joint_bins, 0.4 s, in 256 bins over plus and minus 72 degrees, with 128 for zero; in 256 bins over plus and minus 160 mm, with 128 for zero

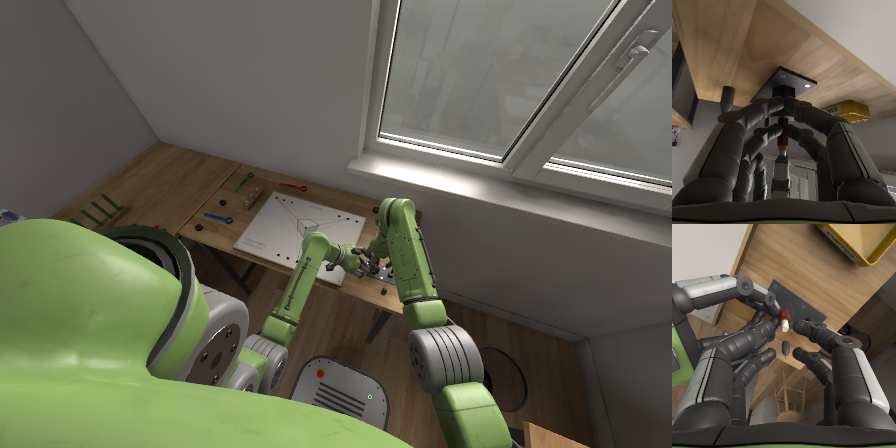R joints -28 -6 69 37 136 125 -141, 484 18 111, 0 0 -100, 58 -82 0, 20, tips 19 -18 146, 18 18 147, -18 18 146, -18 -18 146. L joints 1 -16 22 93 65 -90 -125, 485 53 58, 36 -60 -71, 86 52 0, 0, tips 18 6 146, 18 -7 146, -18 -9 146, -18 8 145. Torso joints 768. Base. Camera 100 31 805, 55 21 -81, 36 -93 0

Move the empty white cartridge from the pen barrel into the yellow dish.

128 128 128 128 128 128 128 42 128 128 128 128 128 128 128 128 128 128 128 128 128 128 128 128 128 128 128 0 128 128 128 128 128 128 128 128 128 128 128 128 128 128 128 128
